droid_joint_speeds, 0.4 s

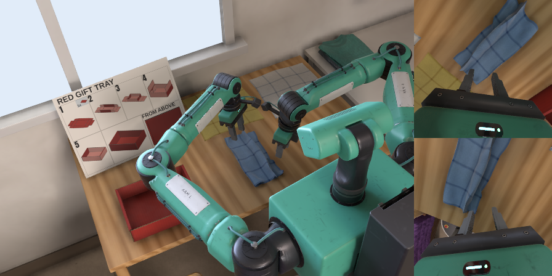R joints 99 40 -93 129 90 -84 62, 442 -110 842, 12 7 -99, 46 -89 -1, 42. L joints 89 13 -83 82 95 -95 -82, 596 -32 841, -11 -7 -99, -47 88 -1, 42. Torso joints 454. Base. Camera -402 554 2040, 63 -29 -72, -51 -86 -9

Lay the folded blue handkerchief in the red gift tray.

[-0.07, 0.11, 0.04, -0.11, -0.03, 0.14, -0.91, 0.62, -0.07, 0.23, 0.07, 0.30, 0.05, 0.10, 0.76, 0.62, 0.000, 0.000, 0.000, 0.000]
